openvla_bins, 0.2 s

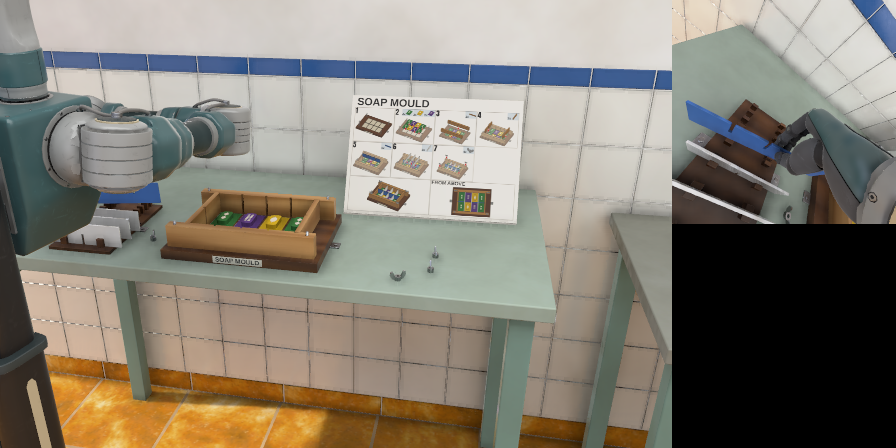R -513 -90 1574, 1 91 41, 20 -40 89, 0, tips 15 39 124, 24 53 126, 6 54 125, -9 40 60, -21 39 54. Base. Camera 669, -1 -91 -42

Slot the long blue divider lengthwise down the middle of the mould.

153 108 111 128 128 128 0 128 128 128 128 128 128 128 128 128 128 128 127 128 128 127 128 128 128
